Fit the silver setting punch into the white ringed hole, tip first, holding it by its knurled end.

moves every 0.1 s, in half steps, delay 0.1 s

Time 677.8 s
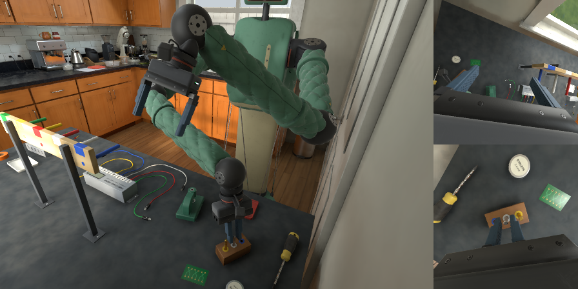C529 R513646363511597476409500458019e432567475 L463553364465588469413481545110e581572420

R499488504
R501476504
R499458506
R498440510
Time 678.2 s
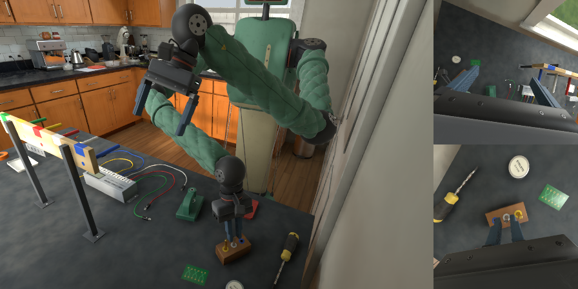C529 R513643363511596476409500458019e431565475 L463553364465588469413481545110e581572420

R495430511
R496426509
R498440510
R500458508
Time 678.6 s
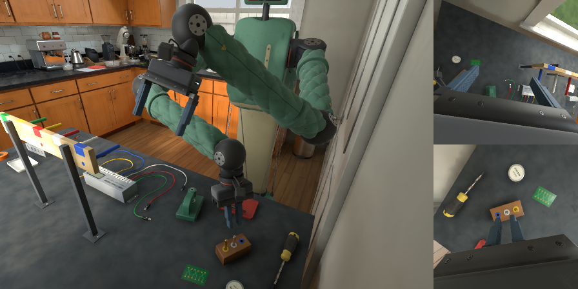C529 R512630365511596476409500458019e427558476 L463553364465588469413481545110e581572420

R501474504
R500490502
hold
hold
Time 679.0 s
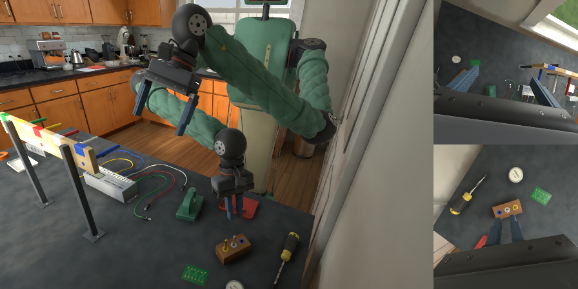C529 R512624365511596476409500458019e426555476 L463553364465588469413481545110e581572420

hold
hold
hold
hold
